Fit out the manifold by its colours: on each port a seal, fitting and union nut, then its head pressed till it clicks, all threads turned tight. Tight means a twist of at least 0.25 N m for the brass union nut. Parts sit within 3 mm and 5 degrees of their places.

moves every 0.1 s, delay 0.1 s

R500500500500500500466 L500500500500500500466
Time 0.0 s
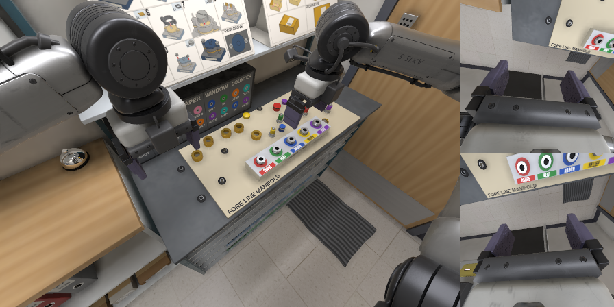C553 R548577339500600500580500559094e624548314 L472568301500600500580500559094e417534242 E463553

R496504500497503503500 L497501498
R491510500492507507500 L491503495
R485515500487512512500 L481506490
R480518500483516516500 L470510484
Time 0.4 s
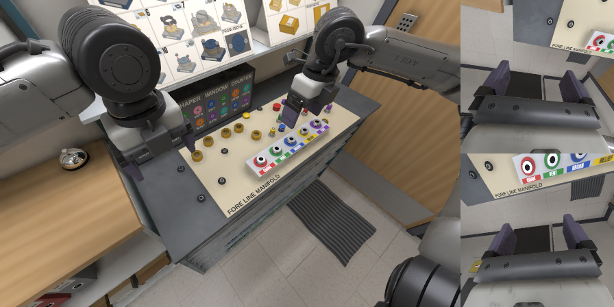C553 R545580339493599492584510553080e624549315 L470568299500600500580500559085e415534241 E463553

R476520501480521518500 L462513479
R474519503476526520500 L457515476
R474516505475529520500 L456515475e468510465
R476512507475530518500 L456515475
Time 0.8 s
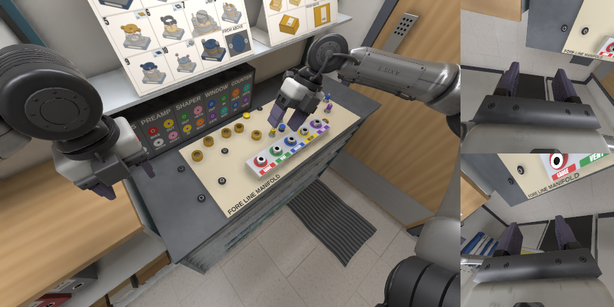C553 R534588340459586470588546514060e625555315 L453574290500600500580500559060e402539231 E463553

R478509509474530517500 L456514476
R480507512474531516500 L456515476
R484504514473531514500 L456515476
R486502515472531513500 L456515475
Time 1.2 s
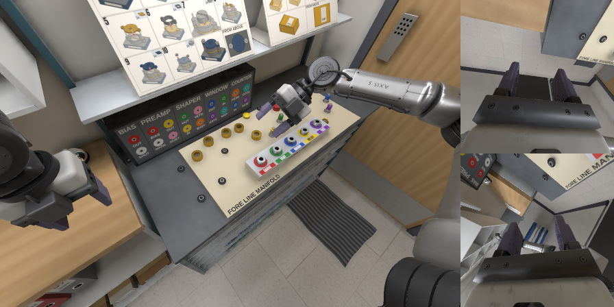C553 R525592345426560468567559456060e627561314 L434581280500600500580500559060e390545214 E463553

R488501516472530513500 L456515475
R491500516472529512500 L456515476e486511461
R494499516470529511500 L455515476e488511460
R495498516469528511500 L455515476e490512461
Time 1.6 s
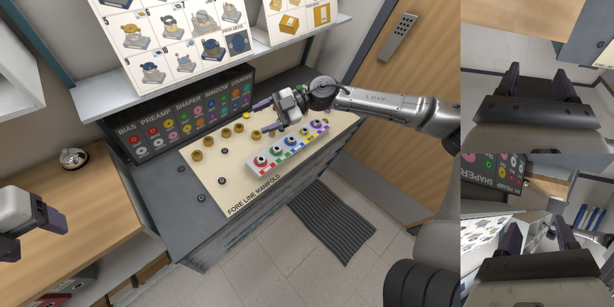C553 R521592352407534486527539412060e630566312 L414587269500600500581500559060e382551197 E463553

R496498514469526511500 L456515476
R498498514468526510500 L456515476
R500497512467525510500 L458515476
R500497510466524511500 L461513478
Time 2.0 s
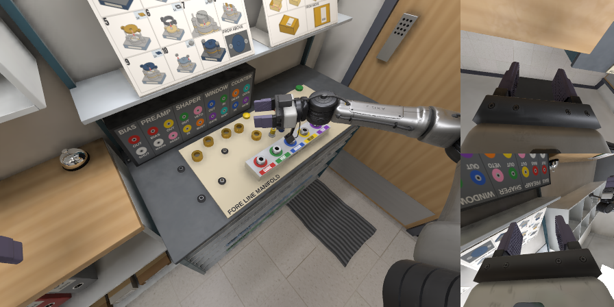C553 R519592357402519510490499400060e633569310 L397593260500600500580500559060e378557181 E463553

R500498508468522510500 L468510483
R501499506471519509500 L479507489
R501498504476516507500 L489503494
R501499502481512506500
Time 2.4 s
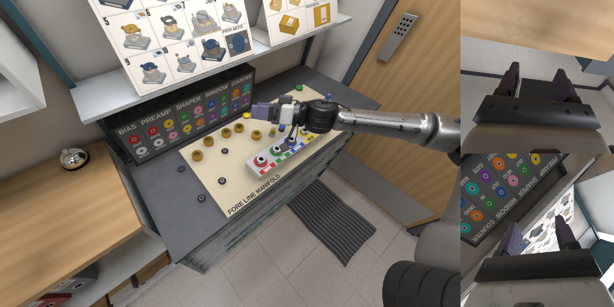C553 R520591361408515536462446425060e634570308 L383598252500600500580500559060e378561172 E463553

R500499501489507504500
hold
hold
R500500500500500500500
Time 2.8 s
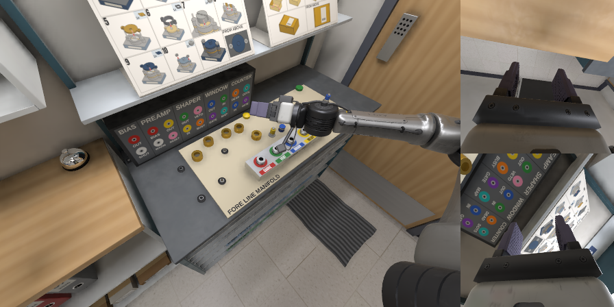C553 R520591361411517542458435437060e634570308 L382598252500600500580500559060e378561171 E463553

hold
R499499500
R498497503498501501500
R497493507495504502500
R494488511493507503500
R492484515490510504500e490497510
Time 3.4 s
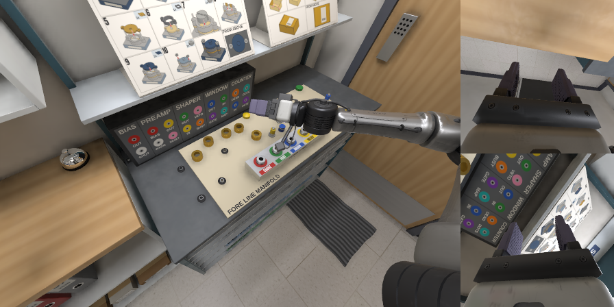C553 R519590362411517542458433439060e633570309 L383598252500600500580500559060e377561171 E463553

R490481517486513506500e488497512 Le500497500
R488480517482514507500e484495515 L500500500
R486480516478515508500e482492516
R486481514475517508500e479492517
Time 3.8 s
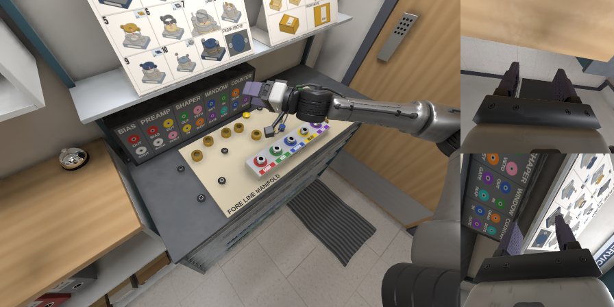C553 R515581370419520555455418463060e628568314 L383598252500600500580500559060e378560171 E463553

R488486510471519508500e477493517
R490494507466521509500e477493516
R495504504460524509500e477496515
R501513502457528508500e480498513
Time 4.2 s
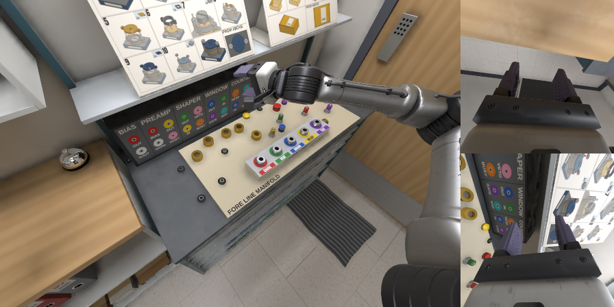C553 R510576374430534563462408506060e619565321 L383598252500600500580500559060e378560171 E463553

R508522499456532507500e482500511
R513526496458534506500e484501509
R516527494462535504500e488503507
R518525491465535502500 L500500500
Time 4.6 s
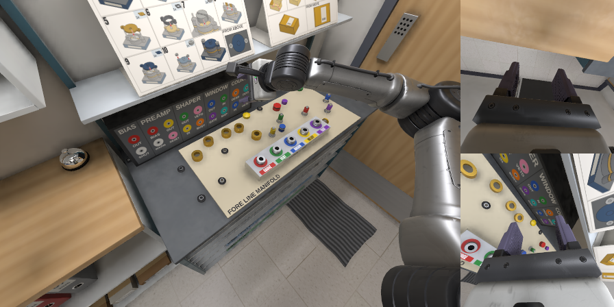C553 R512584374454569555497436577060e611564326 L383598252500600500580500559060e378560171 E463553

R518523488468534500500
R517518486471532498500
R515515484474530496500e490504505
R514512484478528494500e490506505
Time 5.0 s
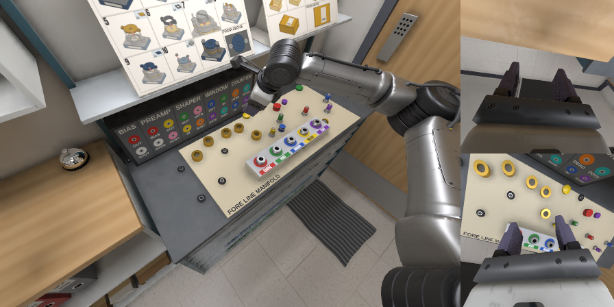C553 R520594369476591533541479589060e607565328 L383598252500600500580500559060e378560171 E463553

R512508485481524493500
R511505486484520494500
R509503488488517494500
R507502491491513494500
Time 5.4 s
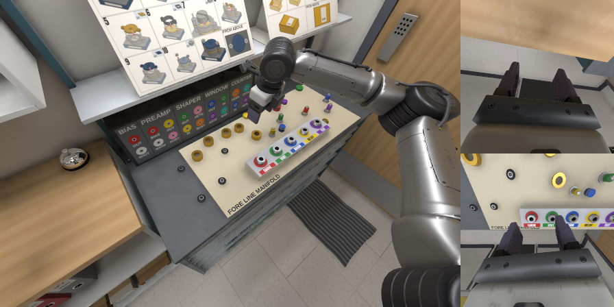C553 R525597362493599510571498571060e604567330 L382598252500600500580500559060e378560171 E463553

R504501493493509496500
R502501496496505498500e498503501
Re498504501
R501500500
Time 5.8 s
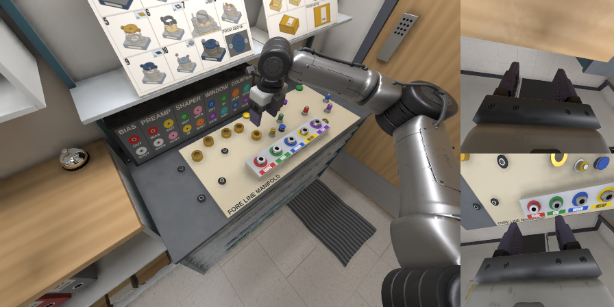C553 R527598359500600500580500560060e602567330 L382598252500600500580500559060e378560171 E463553

R500500500500500500500
R500500500
hold
B500496500
B500489500
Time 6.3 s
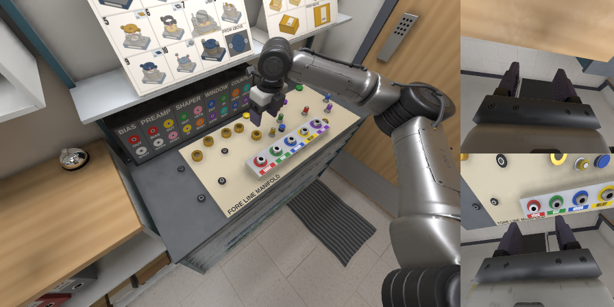C553 R527598359500600500581500559060e602568331 L382598252500600500580500559060e378560171 E463553

B500480500
B500471500
B500463500
B500456500
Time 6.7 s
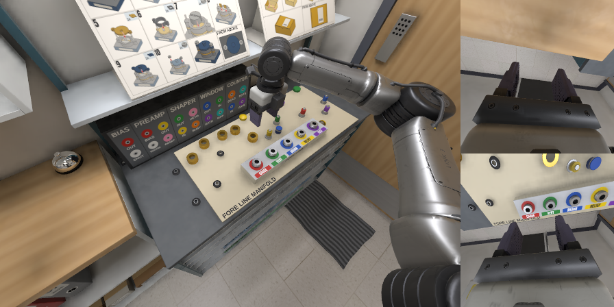C553 R527598359500600500580500559060e602568331 L382598252500600500580500559060e378560171 E463553

B500449500
B500443500
B500439500
B500435500
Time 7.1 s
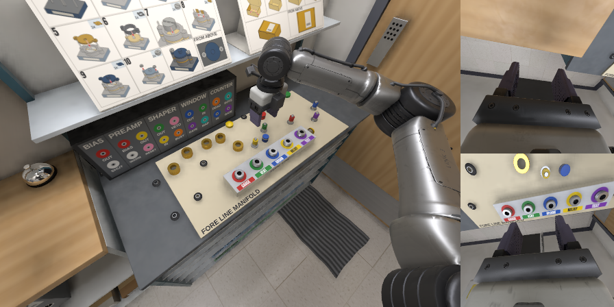C553 R527598359500600500580500559060e605568333 L382598252500600500580500559060e380560173 E463553

B500432500
B500430500
B500430500
B500430500
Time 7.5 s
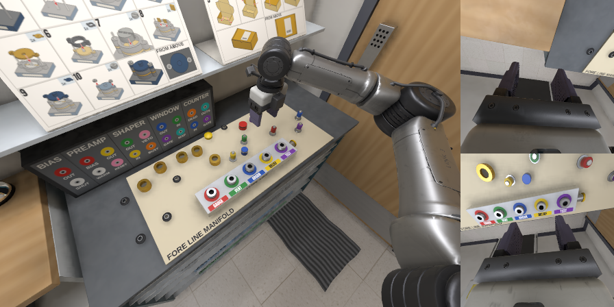C553 R527598359500600500580500559060e602568331 L382598252500600500580500559060e378560171 E463553

B500432500
R500500500 B500435500
B500439500
B500443500
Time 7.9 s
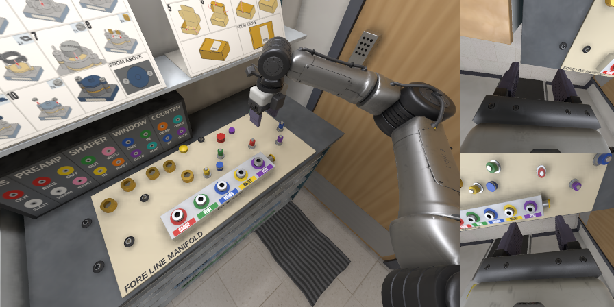C553 R527598359500600500580500559060e602568330 L383598252500600500580500559060e377560171 E463553

B500449500
B500456500
B500463500
B500471500
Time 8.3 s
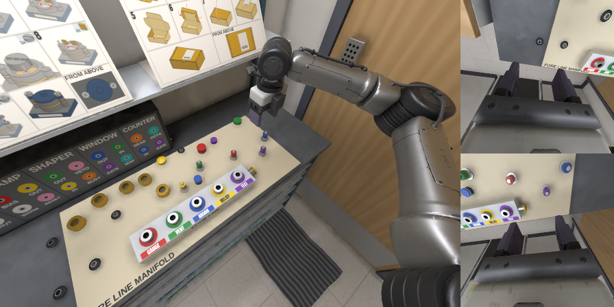C553 R527598359500600500580500559060e602568330 L383598252500600500580500559060e377560171 E463553

B500479500
B500488500
hold
hold
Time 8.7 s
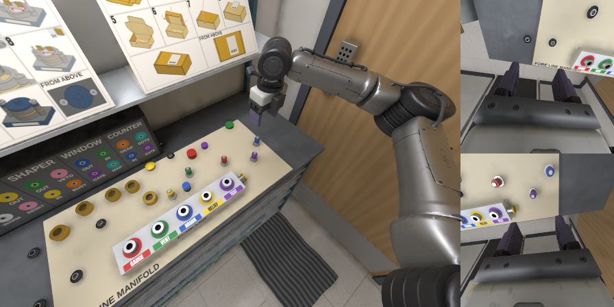C553 R527598359500600500580500559060e602568330 L383598252500600500580500559060e377560171 E463553

hold
hold
hold
E504501
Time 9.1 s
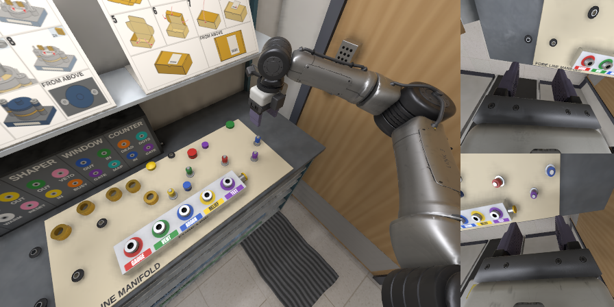C553 R527598359500600500580500559060e602568331 L382598252500600500580500559060e378560171 E463553

E524503
E555508
E587512
E608515
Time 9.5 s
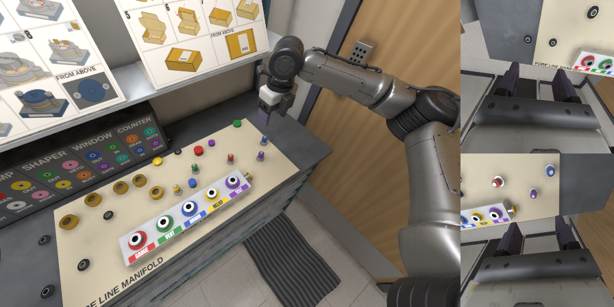C554 R538598357500600500585500552060e610567322 L385598262500600500585500552060e373560182 E468554

E610515
E593513
E561509
hold
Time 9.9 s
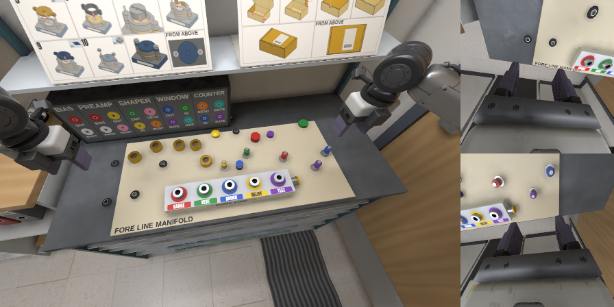C557 R588597329500600500599500510060e637566266 L408597311500600500599500510060e363559243 E494558

hold
hold
hold
hold
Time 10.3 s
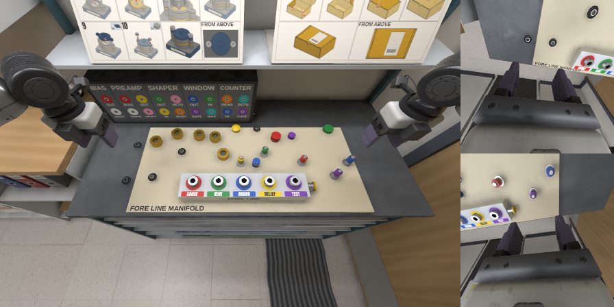C558 R597597319500600500600500499060e640566251 L417596321500600500600500499060e365559259 E500559

hold
R495503504 L504506500
R488507509500500500483 L510513499500500500483
R477513517501500500500 L519524498
R468518523502500500500 L526533498
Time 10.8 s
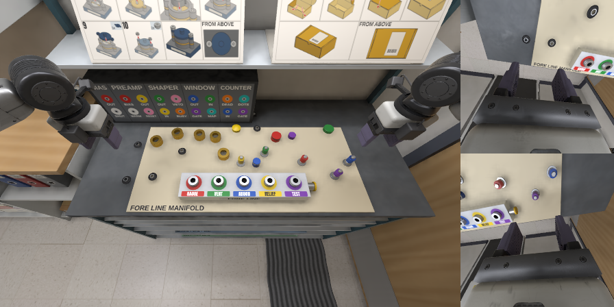C558 R595598321500600500600500499060e639567254 L419599320500600500600500499060e365560259 E500559

R462522527502500500500 L526543498
R460523529503500500500 L521549498
R459524530503500500500 L514553498e506518509
R458524530503500500500 L509553498
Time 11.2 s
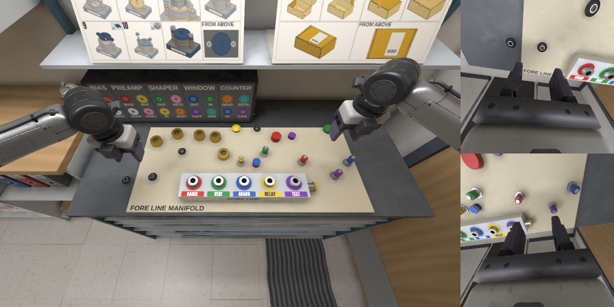C558 R580607332500600503600500499044e629570267 L430617319500600500600500499045e369567265 E500559

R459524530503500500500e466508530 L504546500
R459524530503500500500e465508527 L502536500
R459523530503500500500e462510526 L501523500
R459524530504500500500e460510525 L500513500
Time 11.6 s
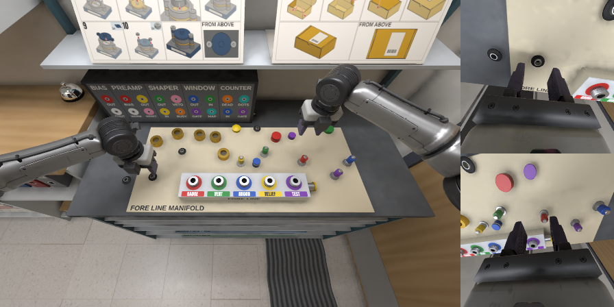C558 R562617345500600507600500499043e614575280 L432637319500600500600500499043e371574267 E500559

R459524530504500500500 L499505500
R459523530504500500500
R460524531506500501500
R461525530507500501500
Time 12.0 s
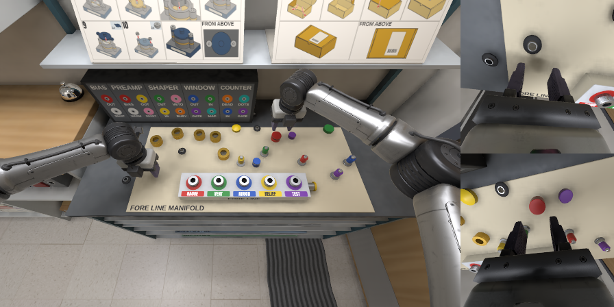C558 R544627359500599511600500499043e596579290 L432640319500600500600500499043e371575268 E500559

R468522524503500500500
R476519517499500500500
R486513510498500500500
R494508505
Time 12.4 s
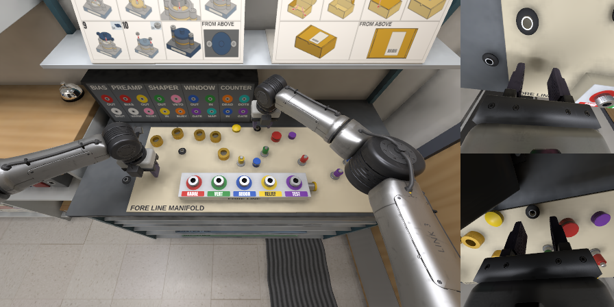C558 R530637369500599515600500499043e577584295 L432640319500600500600500499043e371575268 E500559

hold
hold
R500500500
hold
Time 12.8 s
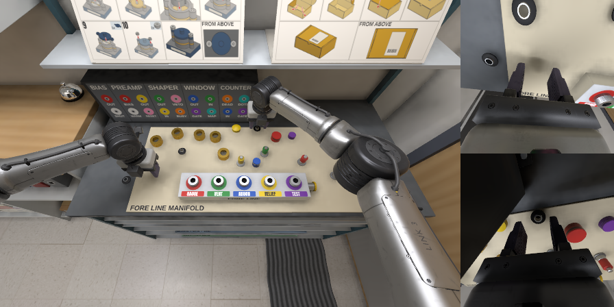C558 R529639370500599514600500499043e573585296 L432640319500600500600500499043e371575268 E500559

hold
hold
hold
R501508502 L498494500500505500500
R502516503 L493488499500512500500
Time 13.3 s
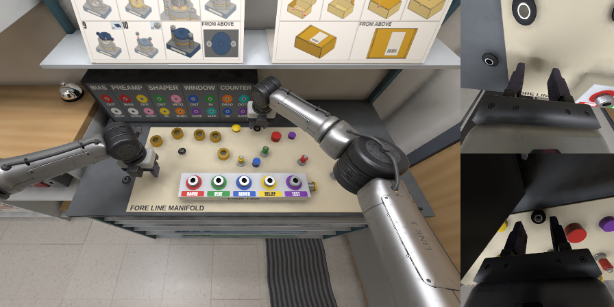C558 R528639370500599514600500499043e573585296 L432640319500600500600500499043e371575268 E500559

R501518502 L479487497500525500500
R499514502500500500460 L465490494500538500500
R499510501500500500460 L458497493500546500500
R500505501500500500460 L457504493500549500500e483496475
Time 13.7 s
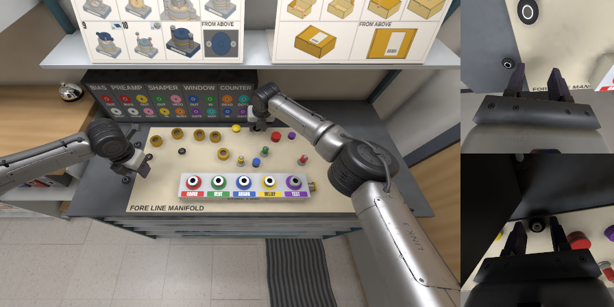C558 R529646371500599514600500499043e570589295 L424635318500600500593500464043e366573262 E500559

R501501501500500499463 L465513495500542500500
L474517496500532500500
R500500500500500500500 L485516498500519500500
L494511499500508500500
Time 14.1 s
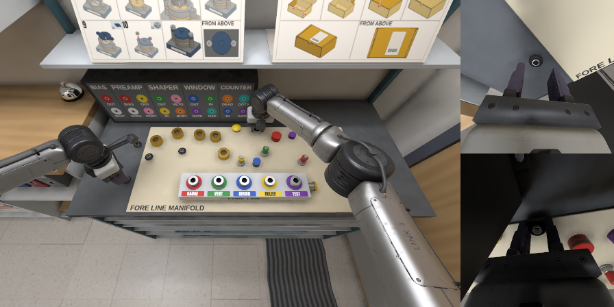C558 R529647372501599514600499499029e570589295 L408639316500600500556500417043e360573252 E500559

L499505500500503501500
hold
L500500500500500500500
hold
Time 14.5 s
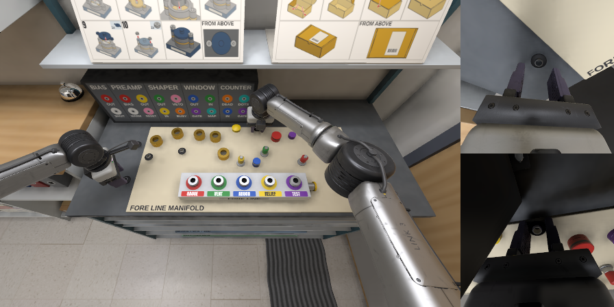C558 R529647372500599514600500499029e570589295 L407642315500600500549500413043e360574252 E500559

hold
R500494498e504493501 L501507500
R501486495 L502514500
R505475490 L502516500
R508468483 L501513500500500500460
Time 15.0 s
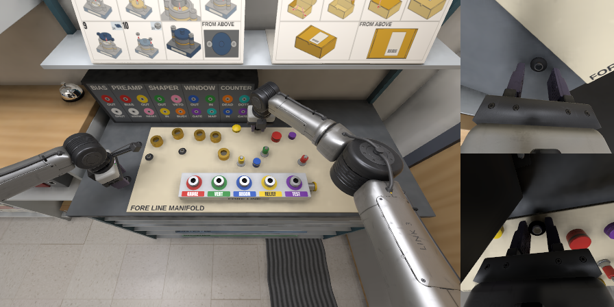C558 R529645371500599514600500499029e572587296 L407646315500600500549500413043e361575253 E500559

R512468472 L500508499500500500460
R516476461 L500504500500500500460
R519483454e550492484 L500502500
R519487452e546494482
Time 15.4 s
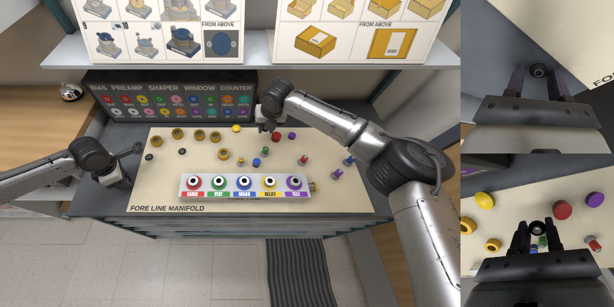C558 R535631357500599515600500499029e589582292 L407650315500600500549500413043e361577253 E500559

R519490452e543494480
R519492451 L500499500500499500460
R519493451 L500500500500499500467
R519493451
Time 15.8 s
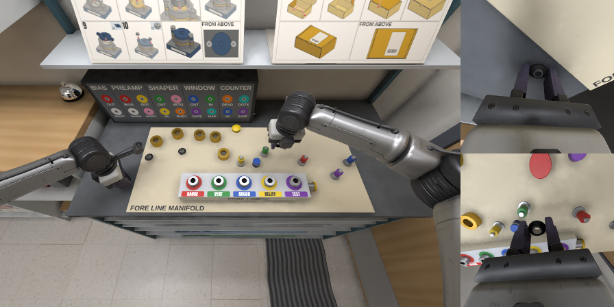C558 R543627336500599515600500499029e608580284 L407650315500600500550500413029e361577253 E500559

R519493452
R518495453
R515498460
R511501470e517497484
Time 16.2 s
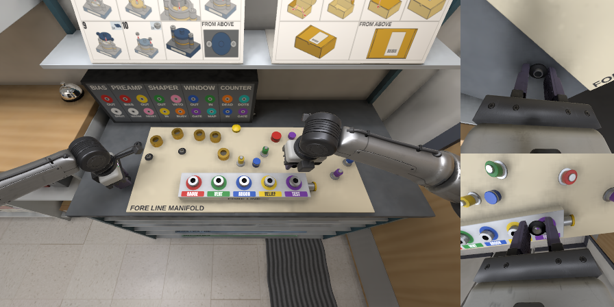C558 R550624316500599514600500499029e622579273 L407650315500600500550500413029e361577253 E500559

R507502482
R504503492
R501503497
hold
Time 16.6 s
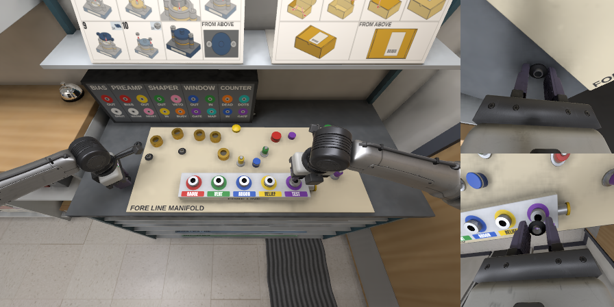C558 R553625309500599514600500499029e627578268 L407650315500600500550500413029e361577253 E500559

hold
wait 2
R500506500
R500512499
R500516499
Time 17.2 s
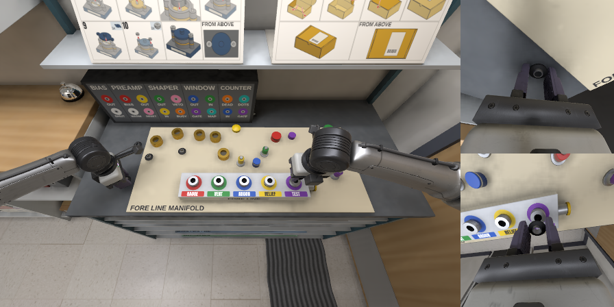C558 R553626309500599514600500499029e627579268 L407650315500600500550500413029e361577253 E500559

R500516499
R500513499
R500509500
R500507500
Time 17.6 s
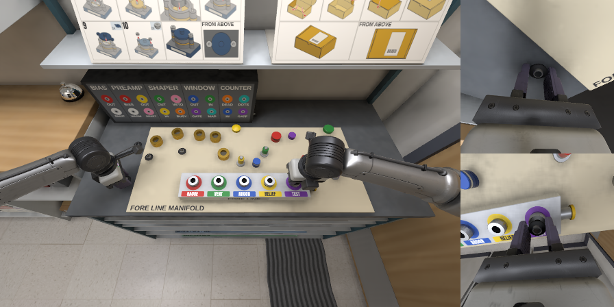C558 R553633308500599514600500499029e627582268 L407650315500600500550500413029e361577253 E500559

R500506500
hold
hold
R500501500500500500514 L500492499
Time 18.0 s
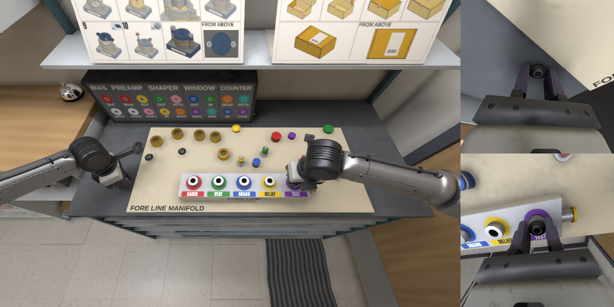C558 R553635308500599514600500499029e627583267 L407650315500600500550500413029e361577253 E500559

L502483499
R500500500 L513473499500496500500
L526468498500493500500
R500499500 L540471498500491500500e510491517
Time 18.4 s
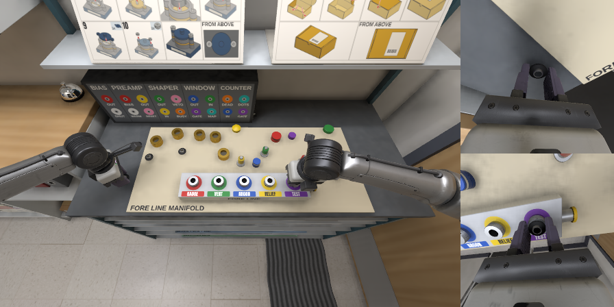C558 R553635308500599514600500499030e627583267 L410643315500600500552500414029e361575253 E500559

R501497500 L550480497500489500500e517493526
R502492500 L556487498500488500500e521494531
R506488501499500500500 L557491497500487500500
R521488504498500500500e510489490 L556492496500486500500
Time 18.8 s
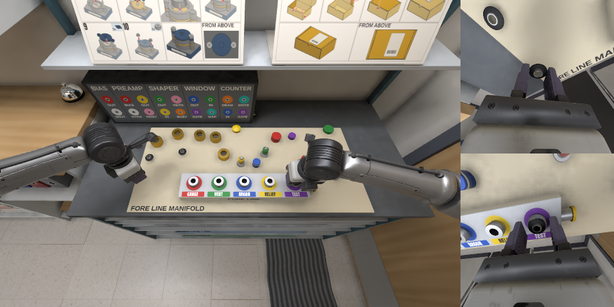C558 R553633308500599514600500499043e627583267 L430633314500600500565500424029e367571263 E500559

R537491509497500500492 L556493496500486499500
R547496512495500500500 L557495497500485499500
R551500512494500500500 L557495497499484500500
R551502513494500500500 L556494497499484500500
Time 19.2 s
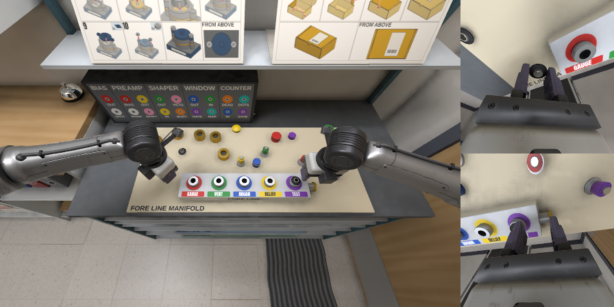C558 R567630311500600509600500499043e633579260 L454630312500600501579500439029e381571277 E500559

R550504513495500500500 L556494497500485500500
R542505511496500500500 L556494497501485499500e547500526
R532507508 L556494496500485499500e547497523
R519507505499500500500 L556494496500485500500
